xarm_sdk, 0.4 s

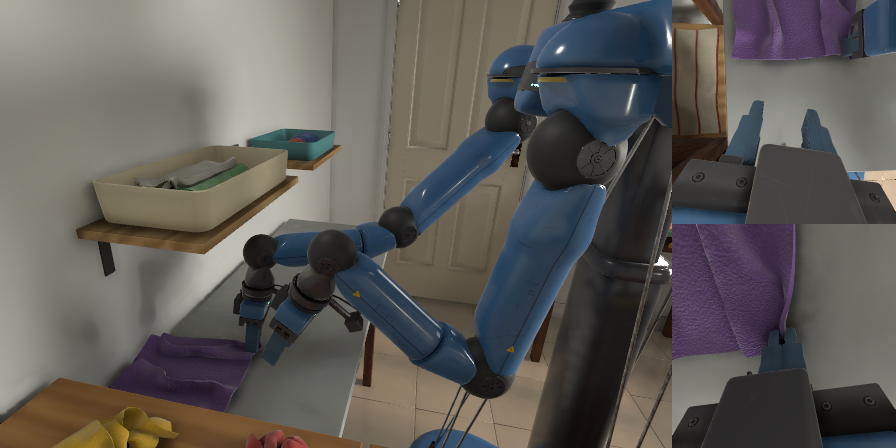R 604 128 18, 11 8 -99, 18 -98 -6, 4. L 492 254 129, 44 -7 -90, -17 -99 -1, 43. Base. Camera 277 788 577, 20 -92 -35, -98 -22 2
right.set_servo_cartesian([604.1, 128.3, 18.1, -176.6, -7.0, 9.9])
right.set_gripper_position(36)
left.set_servo_cartesian([491.8, 254.1, 129.4, -179.7, -26.3, -9.7])
left.set_gripper_position(393)
base.move(0.0, 0.0, 0.0)

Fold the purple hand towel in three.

right.set_servo_cartesian([593.1, 115.2, 23.1, -176.1, -8.1, 11.1])
right.set_gripper_position(0)
left.set_servo_cartesian([494.3, 246.2, 127.2, -173.4, -25.3, -24.9])
base.move(0.0, -0.2, 0.0)
